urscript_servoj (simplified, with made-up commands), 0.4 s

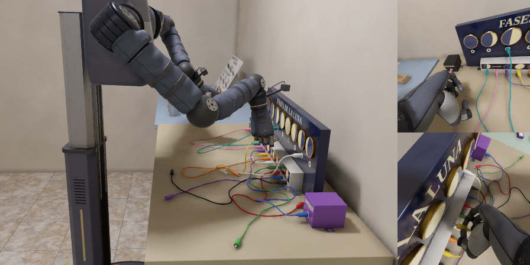R joints 45 -2 -61 76 22 -98 151, 540 75 106, 23 51 -83, 10 -86 -50, 0, tips 18 36 106, 19 57 108, 7 45 62, -10 43 56, -22 42 51. L joints -17 89 -38 141 -6 -62 136, 335 329 137, 22 -27 -94, -76 -64 0, 12, tips 17 -28 106, 17 -66 107, 6 -44 74, -10 -40 66, -21 -39 59. Torso joints 824. Base. Camera 375 -1306 558, -6 95 -30, 100 8 2
right: servoj([0.7815, -0.0356, -1.0708, 1.3209, 0.3887, -1.7161, 2.6350])
right: rq_move(255)
right: set_thumb([0.018, 0.036, 0.106])
right: set_index([0.019, 0.057, 0.108])
right: set_middle([0.007, 0.045, 0.062])
right: set_ring([-0.010, 0.043, 0.056])
right: set_little([-0.022, 0.042, 0.051])
left: servoj([-0.2967, 1.5538, -0.6565, 2.4621, -0.1017, -1.0798, 2.3765])
left: rq_move(223)
left: set_thumb([0.017, -0.028, 0.106])
left: set_index([0.017, -0.066, 0.107])
left: set_middle([0.006, -0.044, 0.074])
left: set_ring([-0.010, -0.040, 0.066])
left: set_little([-0.021, -0.039, 0.059])
set_torso([0.824])
set_base([0.000, 0.000, 0.0000])

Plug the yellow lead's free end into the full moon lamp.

right: servoj([0.8963, -0.0536, -1.1438, 1.1665, 0.5062, -1.6186, 2.6401])
right: set_thumb([0.022, 0.059, 0.091])
right: set_index([0.025, 0.034, 0.089])
right: set_ring([-0.010, 0.044, 0.055])
right: set_little([-0.021, 0.041, 0.051])
left: servoj([-0.2978, 1.5533, -0.6574, 2.4619, -0.1040, -1.0801, 2.3774])
left: set_middle([0.006, -0.044, 0.075])
set_base([0.000, 0.000, -0.0002])
